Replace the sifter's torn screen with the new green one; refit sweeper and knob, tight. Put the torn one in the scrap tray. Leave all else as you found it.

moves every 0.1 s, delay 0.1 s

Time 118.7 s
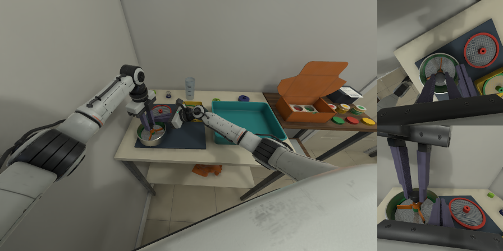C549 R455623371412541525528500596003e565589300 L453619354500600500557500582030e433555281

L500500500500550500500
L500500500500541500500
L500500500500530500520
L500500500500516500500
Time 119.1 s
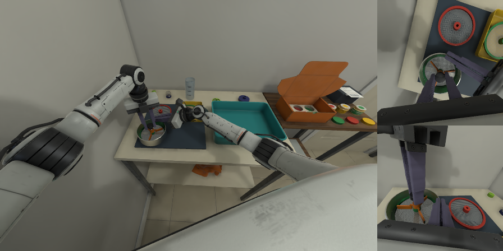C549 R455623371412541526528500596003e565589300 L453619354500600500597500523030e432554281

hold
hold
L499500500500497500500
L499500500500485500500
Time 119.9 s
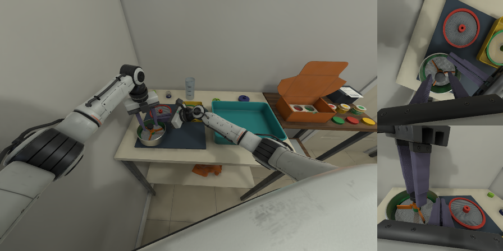C549 R455623371412541526528500596003e565590300 L453619354499600500570500572050e433555281

L499500500500446500500
L500500500499446500500
L501501500500446500500
L500501500500446500500
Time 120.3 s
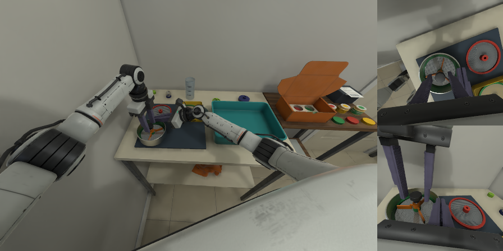C549 R455623371412541526528500596003e566589300 L453619354500600500494500600050e434556281

L500500500500446500500
L501500500500446500500
L500501500500446500500
L499501500499446500500
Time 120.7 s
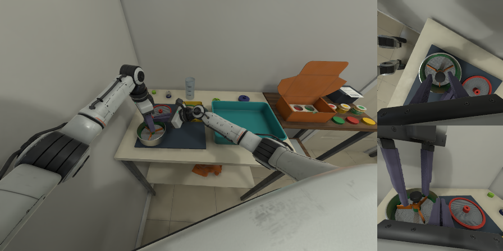C549 R455623371412541526528500596003e566589300 L453619354500600500422500563050e435558281

L500500500499446500500
L500500500500447500500
L500500500500447500500e500503499
L500500500500446500500
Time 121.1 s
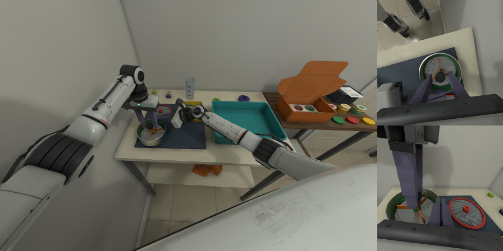C549 R455623371412541526528500596003e566589300 L453619354501600500401501485050e437559281

L500500500500446501500
L500501500500446500500
L500501500500446500500
L500501500500446500500
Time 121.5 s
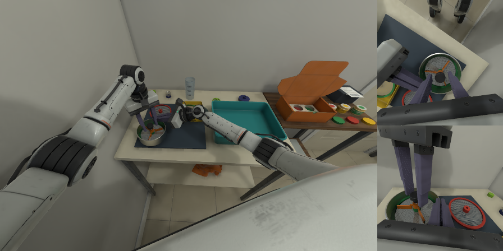C549 R455623371412541526528500596003e566589300 L453619354500600500444500417050e439560280

L500500500500446500500
L500500500500446500500e502501500
L500500500500446500500
L500500500500446500500
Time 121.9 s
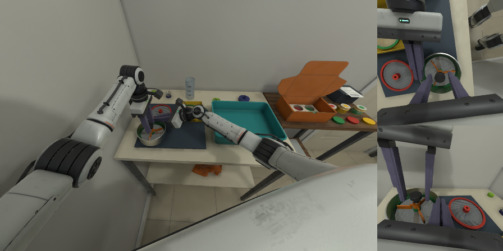C549 R455623371412541526528500596003e566589300 L453619354500600500524500403050e440561280

L501501500500448500500
L500501501500456500500
L500501500500466500460
L500500500500481500460
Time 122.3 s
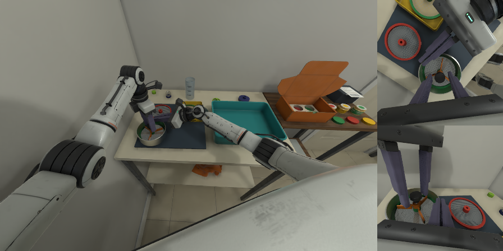C549 R455623371412541526528500596003e566589300 L453619354500600500576500435050e442562280

L500500500500493500460
hold
hold
L500500500500500500469
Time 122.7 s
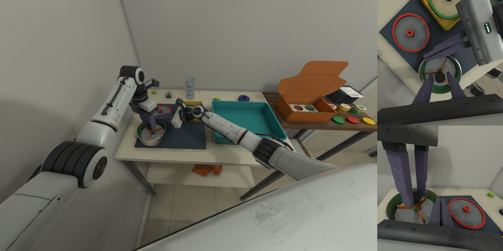C549 R455623371412541526528500596003e566589300 L453619354500600500583500445030e443562280

hold
hold
hold
L500500500500515500500
L500500500500530500500
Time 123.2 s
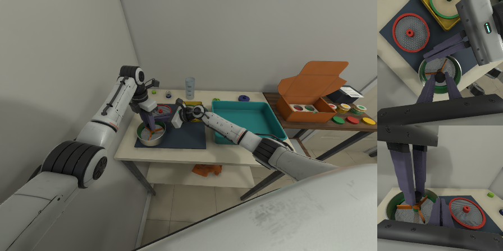C549 R455623371412541526528500596003e566589300 L453619354500600500578500437030e442562280

L500500500500542500500
L500500500500550500500
L500500500500553500500
L500500500500554500500
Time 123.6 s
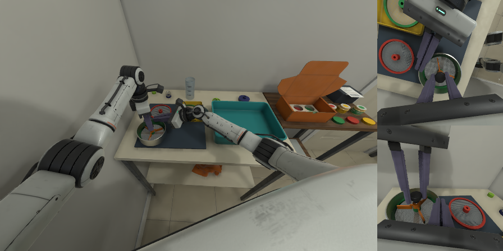C549 R455623371412541526528500596003e566589300 L453619354500600500517500401030e441561280

L500500500500554500500e492496500
L500500500500554500500
L500500500500554500500
L500500500501554500500
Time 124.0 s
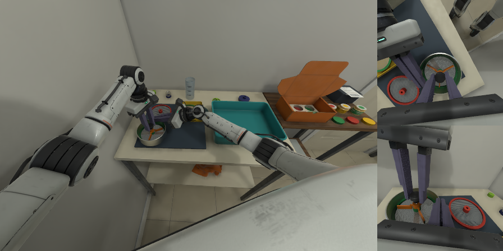C549 R455623371412541526528500596003e566589300 L453619354500600500439500421030e438559281

L500499500501554500500
L500499500500554500500
L500499500500554500500
L500499500500554499500
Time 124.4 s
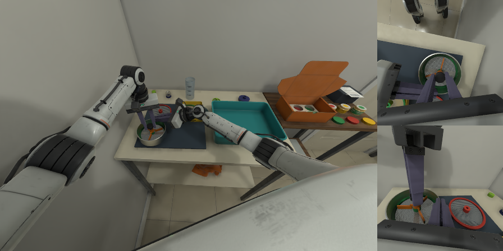C549 R455623371412541526528500596003e566589300 L453619354500600500400500502030e437558281

L500499500500554499500
L500499500500554500500
L500500500500554500500
L500500500500554500500
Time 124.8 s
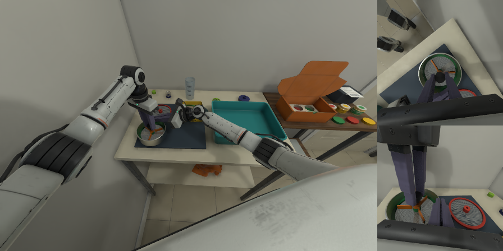C549 R455623371412541526528500596003e566589300 L453619354500600500434500575030e436557281

L500500500500554500500
L500500500500554500500
L500500500500554500500
L500500500500554500500e495494502
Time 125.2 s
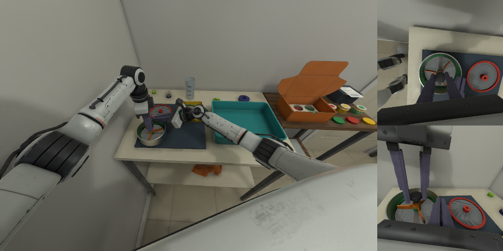C549 R455623371412541526528500596003e566589300 L453619354500600500511500599030e434556281

L500500500500554500500
L500500500500554500500
L500500500500554500500
L500500500500552500500
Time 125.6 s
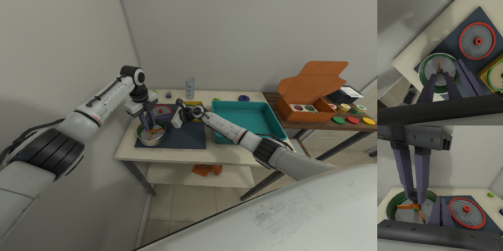C549 R455623371412541526528500596003e566589300 L453619354500600500581500559030e433555281

L500500500500545500500
L500500500500535500520
L500500501500520500500
hold
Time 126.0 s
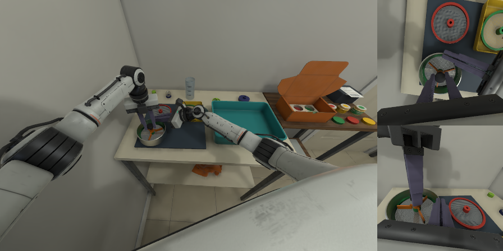C549 R455623371412541526528500596003e566589300 L453619354500600500598500520030e432554282

L500500500500501500500
hold
L500500500
L500500501500497500500
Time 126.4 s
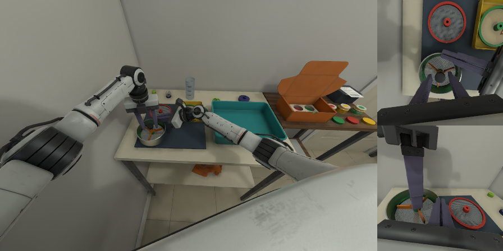C549 R455623371412541526528500596003e566589300 L453619354500600500598500519050e432554282

L500500501500485500500
L500500500500472500500
L500500499500459500500
L500500500500450500500
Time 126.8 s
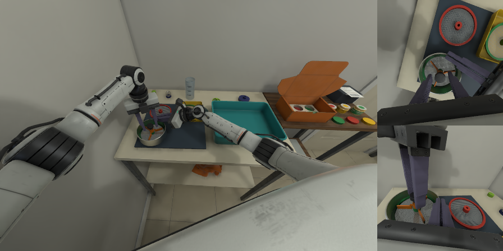C549 R455623371412541526528500596003e566589300 L453619354500600500583500556050e433555281

L500500500500447500500
L500501500500446500500
L500501500500446500500
L500500500500446500500
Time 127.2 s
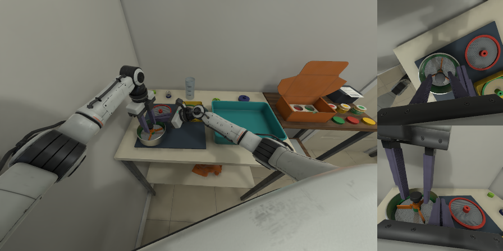C549 R455623371412541526528500596003e566589300 L453619354500600500504500600050e434556281

L501500500500446500500e501499502
L501500500499446500500
L499500500499446500500
L500500500500447500500
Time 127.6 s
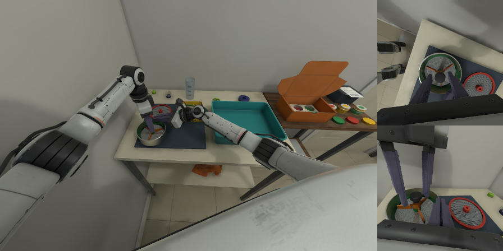C549 R455623371412541526528500596003e566589300 L453619354500600500437500577050e435556281

L500500500500446500500
L500500500500446500500
L500500500500446500500
L500500500500446500500
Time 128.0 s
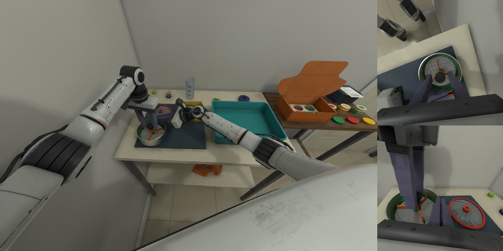C549 R455623371412541526528500596003e566589300 L453619354500600500400500506050e436558281

L500501500499446500500
L500501500499446500500
L500500500500447500500
L500500500500447500500
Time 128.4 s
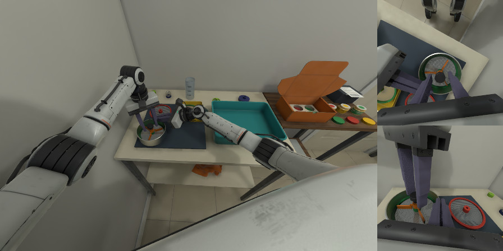C549 R455623371412541526528500596003e566589300 L453619354500600500428500430050e438560281

L500500500500446500500
L500500500500446500500
L500500500500446500500e502502500
L500500500500446500500
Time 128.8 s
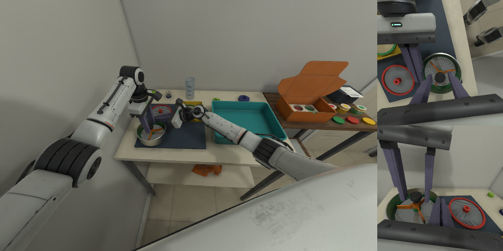C549 R455623371412541526528500596003e566589300 L453619354500600500514500401050e440561280

L500500500500446501500
L500500500500448500500
L500500500500456500500
L500501500500466500460
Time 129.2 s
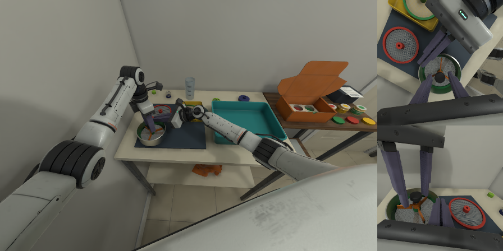C549 R455623371412541526528500596003e565589300 L453619354500600500576500435050e442562280

L501500500500480500460
L500500500500493500460
L500500501500499500460
L500500500500500500469
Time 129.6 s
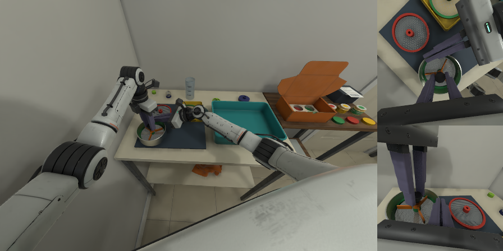C549 R455623371412541526528500596003e566589300 L453619354500600500583500445030e443562280

hold
hold
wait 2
L500500500500515500500
L500500500500530500500
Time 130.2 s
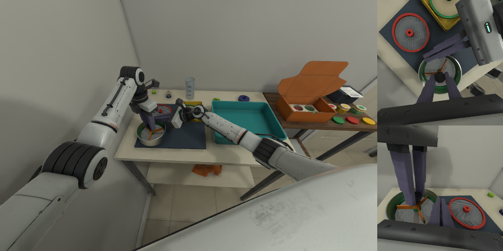C549 R455623371412541526528500596003e566589300 L453619354500600500578500437030e442562280

L500500500500542500500
L500500500500550500500
L500500500500553500500e492496501
L500500500500554500500
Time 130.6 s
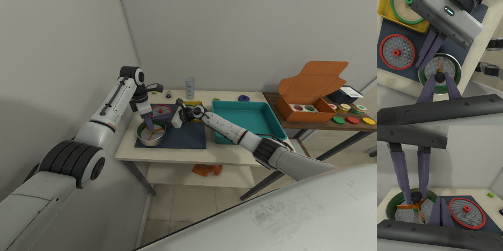C549 R455623371412541526528500596003e566589300 L453619354500600500517500401030e440561280

L500500500500554500500
L500500500500554500500
L500500500500554500500
L500500500501554500500
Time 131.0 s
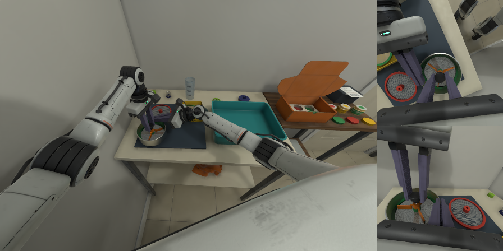C549 R455623371412541526528500596003e566589300 L453619354500600500439500421030e438559281

L501500500501554500500
L501499500500554500500
L500499500500554500500
L500500500500554500500
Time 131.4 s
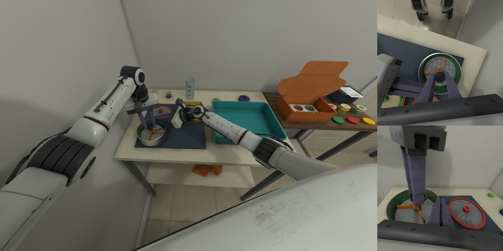C549 R455623371412541525528500596003e566589300 L453619354500600500400500492030e437559281

L500500500500554499500
L500500500500554500500
L500499500500554500500
L500499500500554500500
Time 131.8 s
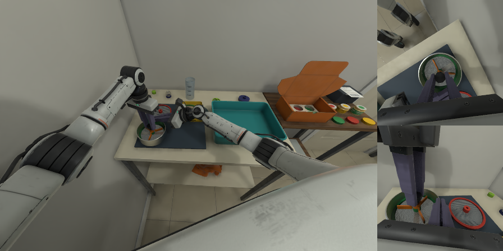C549 R455623371412541526528500596003e566589300 L453620354500600500420500560030e436558281

L500500500500554500500e494494501
L500500500500554500500
L500500500500554500500
L500500500500554500500
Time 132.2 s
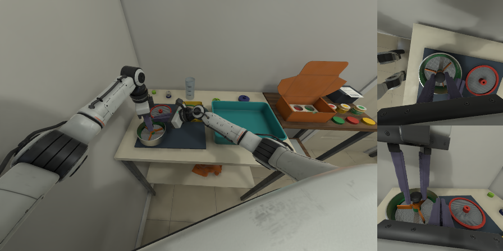C549 R455623371412541526528500596003e566589300 L453620354500600500491500600030e434556281

L500500500500554500500
L500500500500554500500
L500500500500554500500
L500500500500552500500
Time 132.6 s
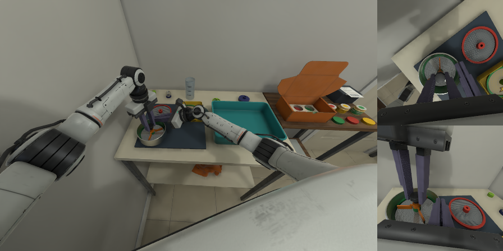C549 R455623371412541526528500596003e566589300 L453620354500600500575500567030e433555281

L500500500500545500500
L500500500500535500520
L500500501500520500500
hold
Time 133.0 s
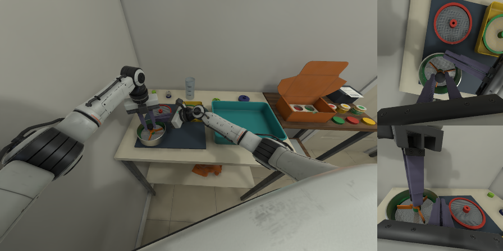C549 R455623371412541526528500596003e566589300 L453620354500600500598500520030e433554282

hold
hold
hold
L500500500500498500500
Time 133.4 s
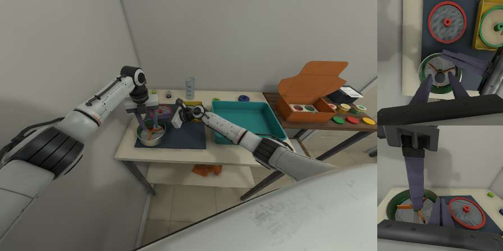C549 R455623371412541526528500596003e566589300 L453620354500600500598500520050e433554282

L500500500500486500500
L500500500500472500500
L500500500500459500500
L500500500500450500500
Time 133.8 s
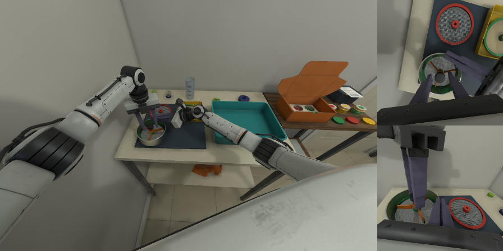C549 R455623371412541526528500596003e566589300 L453620354500600500588500548050e433555281

L500500499500447500500
L500500499500446500500
L500500500500446500500e500501500
L500500501500446500500
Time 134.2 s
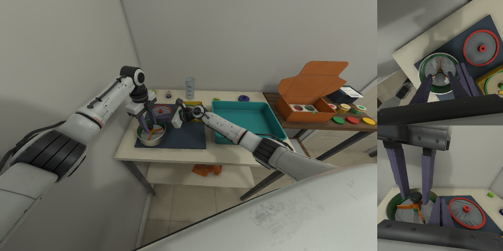C549 R455623371412541526528500596003e566589300 L453620354500600500515500599050e433556281

L499500501500446500500
L500501500499446500500
L501501499499446500500
L500500499500446500500
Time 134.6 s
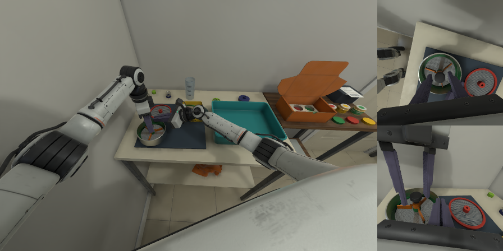C549 R455623371412541526528500596003e566589300 L453619354500600500445500584050e435557281

L500500500500446500500
L500500500500446500500
L500500500499446500500
L500500500499446500500
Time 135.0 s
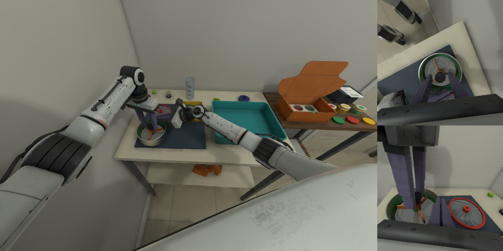C549 R455623371412541526528500596003e566589300 L453619354500600500401500516050e437559281

L500500500500447501500e501501500
L500501500500447501500
L499500500500446500500
L500500500500446500500
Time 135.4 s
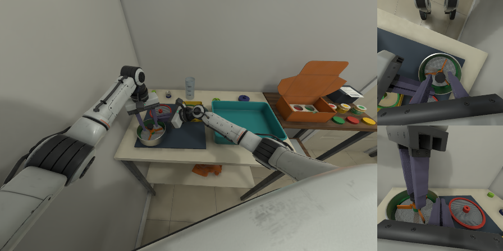C549 R455623371412541526528500596003e566589300 L453619354500600500428500430050e438559281

L500500501500446500500
L501500500500446500500
L500500500500446500500
L500501500500446500500
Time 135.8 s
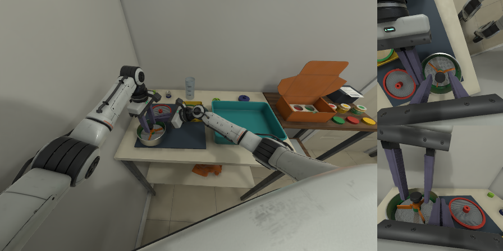C549 R455623371412541526528500596003e566589300 L453619354500600500493500400050e440561280

L500501500500446500500
L500500500500448500500
L500500500500456500500
L500500500500466501460
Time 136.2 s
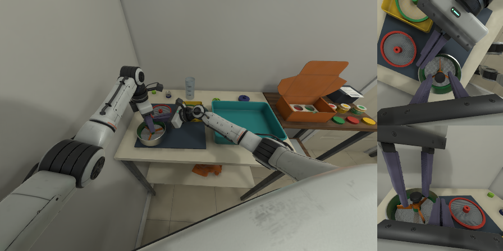C549 R455623371412541526528500596003e566589300 L453619354501600500572500430050e442562280

L500500500500481501460
L500500500500493500460
hold
L500500500500500500460
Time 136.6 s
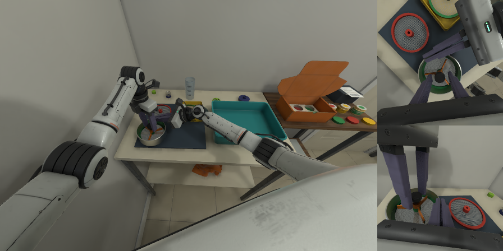C549 R455623371412541526528500596003e566589300 L453619354500600500583500445032e443562280

L500500500500500500490
L500500500500500500490
L500500500500500500490
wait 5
L500500500500515500500e495498501
L500500500500530500500
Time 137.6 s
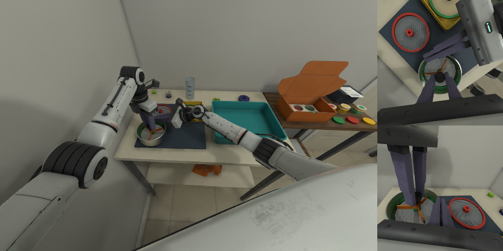C549 R455623371412541526528500596003e566589300 L453619354500600500578500437030e442562280

L500500500500542500500
L500500500500550500500
L500500500500553500500
L500500500500554500500
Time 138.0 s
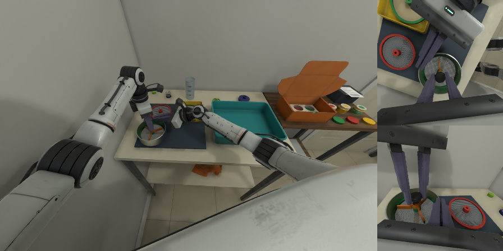C549 R455623371412541526528500596003e566589300 L453619354500600500517500401030e440561280

L500500500500554500500
L500500500500554500500
L500500500500554500500
L500500500500554500500
